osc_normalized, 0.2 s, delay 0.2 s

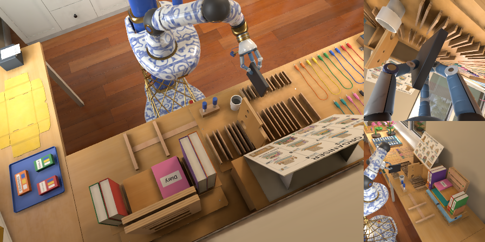R 374 359 141, 84 1 -54, -1 100 0, 9, tips 0 -20 146, 6 6 142, -7 6 142. Base. Camera 929 -170 1129, -42 9 -90, 39 92 -9

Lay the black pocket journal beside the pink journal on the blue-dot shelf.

[0.180, -0.101, 0.192, 0.109, -0.133, -0.058, 1.00, 0.000, 0.000, 0.000, 0.000, 0.000, 0.000, 0.000, 0.000, 0.000, 0.000, 0.000, 0.000]
